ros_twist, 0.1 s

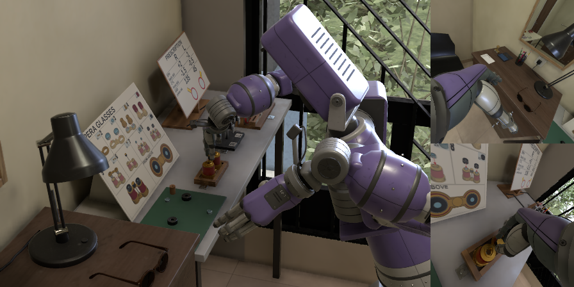R 476 -392 77, 0 1 -100, 31 -95 -1, 11, tips 15 32 125, 24 57 126, 7 59 125, -10 42 56. L 296 363 382, 48 -57 -67, -62 -76 20, 96, tips 15 12 123, 21 -106 124, 4 -106 125, -13 -107 122. Base. Camera 162 1536 1169, 14 -87 -48, -99 -14 -2

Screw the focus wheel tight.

right_twist: {linear: {x: 0.001, y: -0.004, z: -0.009}, angular: {x: -0.07, y: 0.02, z: -1.95}}
right_gripper: {position: 0.000}
right_thumb: {thumb_x: 0.000, thumb_y: 0.000, thumb_z: 0.000}
right_index: {index_x: 0.000, index_y: 0.000, index_z: 0.000}
right_middle: {middle_x: 0.000, middle_y: 0.000, middle_z: 0.000}
right_ring: {ring_x: 0.000, ring_y: 0.000, ring_z: 0.000}
left_twist: {linear: {x: 0.000, y: 0.000, z: 0.000}, angular: {x: 0.00, y: 0.00, z: 0.00}}
left_gripper: {position: 0.096}
left_thumb: {thumb_x: 0.000, thumb_y: 0.000, thumb_z: 0.000}
left_index: {index_x: 0.000, index_y: 0.000, index_z: 0.000}
left_middle: {middle_x: 0.000, middle_y: 0.000, middle_z: 0.000}
left_ring: {ring_x: 0.000, ring_y: 0.000, ring_z: 0.000}
cmd_vel: {linear: {x: 0.000, y: 0.000}, angular: {z: 0.00}}
